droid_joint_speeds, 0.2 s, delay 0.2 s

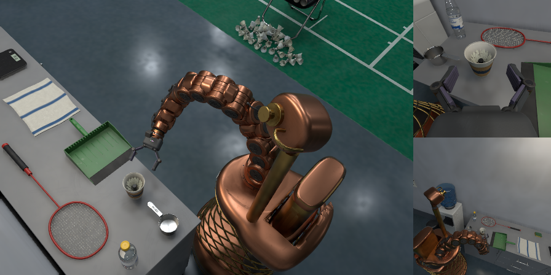R joints -5 14 -10 28 -93 -29 -155, 420 365 130, -33 88 -34, 94 35 0, 96. Torso joints 603. Camera -172 774 1383, 33 -47 -82, -72 -69 10

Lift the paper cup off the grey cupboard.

[-0.29, 0.09, 0.05, 0.02, 0.27, 0.08, -0.25, 0.00, 0.000]
